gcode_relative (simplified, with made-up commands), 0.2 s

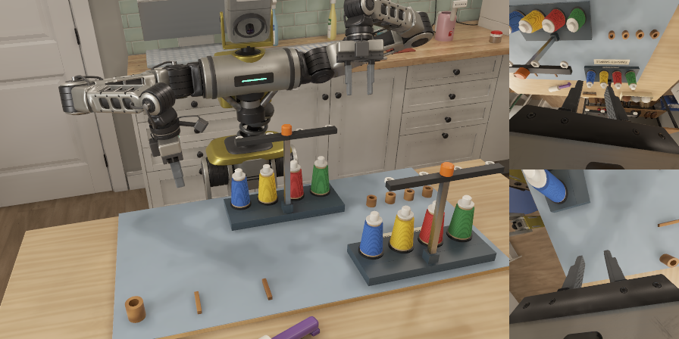R 399 -258 1076, 0 10 -99, 100 0 0, 36. L 359 221 1230, 41 -11 -91, 26 97 0, 40. Base. Camera 1401 -266 1652, -85 17 -50, 22 98 -4

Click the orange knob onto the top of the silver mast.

M2
